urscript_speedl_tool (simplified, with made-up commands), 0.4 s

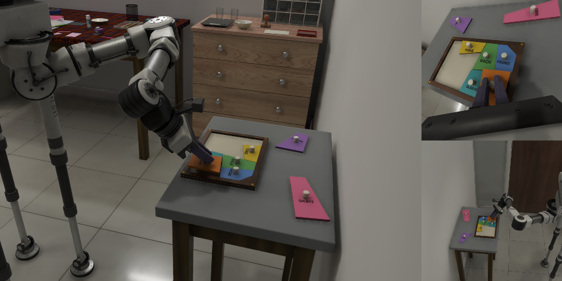R 6 456 764, 65 73 23, 23 10 -97, 12. Base. Camera 1262, 2 48 88, 100 -3 0

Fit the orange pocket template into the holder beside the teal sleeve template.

speedl(in_tool([-0.010, 0.002, 0.012, -0.01, -0.03, -0.01]), a=5)
rq_move(254)
set_base([0.000, 0.000, 0.000])
